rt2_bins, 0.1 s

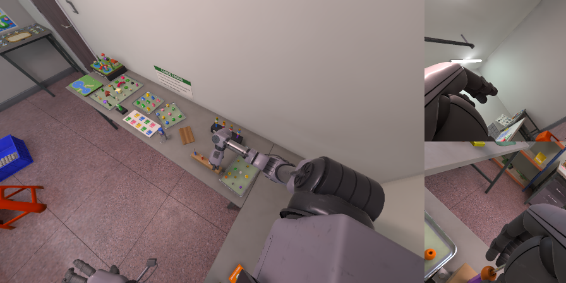R 345 -345 119, 0 0 -100, -17 99 0, 24, tips 15 27 125, 22 66 126, 5 66 125, -11 40 62, -27 38 56. L 443 258 384, 75 26 -61, -59 -17 -79, 96, tips 15 12 123, 26 -105 124, 5 -106 125, -16 -106 122, -40 -102 103. Base. Camera 197 -55 983, 28 -42 -87, -83 -55 0

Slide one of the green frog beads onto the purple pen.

0 128 128 138 128 128 120 192 128 128 128 128 128 128 128 128 128 128 128 128 128 128 129 128 128 128 128 128 128 0 128 128 128 128 128 128 128 128 128 128 128 128 128 128 128 128 128 128
